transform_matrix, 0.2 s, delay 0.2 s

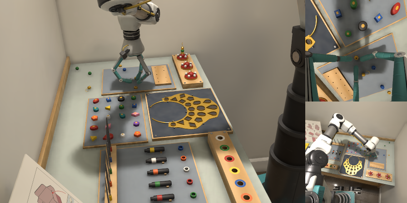R -350 -497 14, 0 0 -100, -91 -41 0, 25, tips 0 -19 168, 16 10 167, -16 9 167. Base. Camera 787 -716 658, -83 21 -53, 27 96 -4
matrix: 0.413 -0.911 0.003 -0.350 -0.911 -0.413 0.004 -0.497 -0.003 -0.005 -1.000 0.014; gripper: 0.025; thumb: 0.000 -0.019 0.168; index: 0.016 0.010 0.167; middle: -0.016 0.009 0.167
base: 0.000 0.000 0.000

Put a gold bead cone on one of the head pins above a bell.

matrix: 0.413 -0.911 0.003 -0.351 -0.911 -0.413 0.004 -0.498 -0.003 -0.004 -1.000 -0.003
